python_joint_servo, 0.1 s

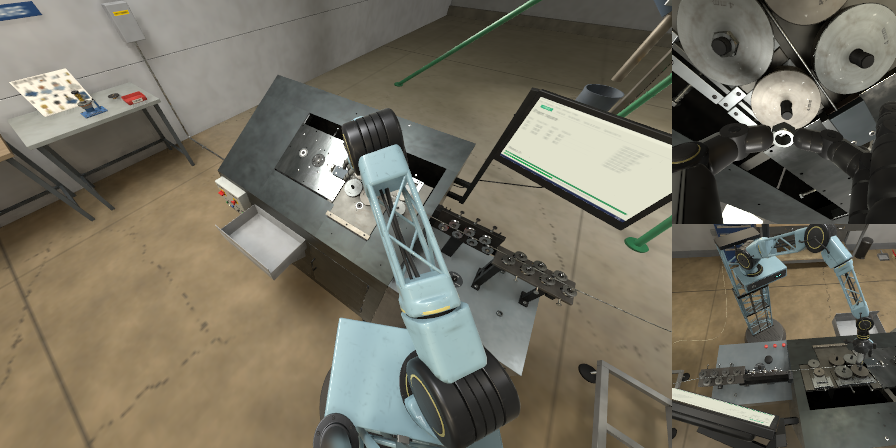R joints -29 59 -18 73 -15 19 -76, 997 236 1173, 58 -12 -81, -27 90 -33, 19, tips 0 -23 158, 30 108 170, 0 19 159, -30 95 176. Torso joints 796. Base. Camera 14 216 1939, 60 10 -80, 16 -99 0
arm.servo_j([-0.514, 1.033, -0.318, 1.275, -0.256, 0.339, -1.321])
arm.gripper.move(0.019)
arm.move_thumb(0.000, -0.023, 0.158)
arm.move_index(0.030, 0.108, 0.170)
arm.move_middle(0.000, 0.019, 0.159)
arm.move_ring(-0.030, 0.095, 0.176)
torso.move(0.796)
base.move(0.000, 0.000, 0.000)

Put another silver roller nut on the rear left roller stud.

arm.servo_j([-0.520, 1.099, -0.330, 1.163, -0.262, 0.450, -1.319])
arm.gripper.move(0.004)
arm.move_thumb(0.000, -0.018, 0.155)
arm.move_index(0.030, 0.108, 0.171)
arm.move_middle(0.000, 0.011, 0.156)
